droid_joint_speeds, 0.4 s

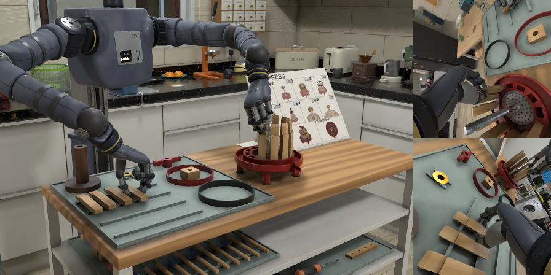R joints 57 73 -81 92 115 -44 -76, 486 -360 30, 13 -4 -99, 30 95 0, 29, tips 15 25 124, 24 68 125, 7 68 126, -10 40 66, -22 39 60. L joints 89 10 -98 59 95 -47 -37, 681 -32 163, 30 16 -94, -21 97 10, 3, tips 15 -38 125, 22 -57 123, 4 -56 121, -10 -40 66, -21 -39 59. Torso joints 807. Base. Camera 1328 -1183 499, -57 78 -27, 81 59 0

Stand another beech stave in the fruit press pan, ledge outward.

[0.00, 0.00, 0.00, 0.00, 0.00, 0.00, 0.00, 0.82, 0.000, -0.005, 0.000, 0.000, -0.009, 0.000, 0.000, -0.001, -0.002, 0.000, 0.000, 0.000, 0.000, 0.000, 0.000, 0.00, 0.00, 0.00, 0.01, 0.00, 0.00, 0.01, 0.88, 0.003, 0.020, 0.003, 0.000, -0.020, 0.004, 0.000, -0.017, 0.004, 0.000, 0.000, 0.000, 0.000, 0.000, 0.000, 0.000, 0.000, 0.000, 0.000]
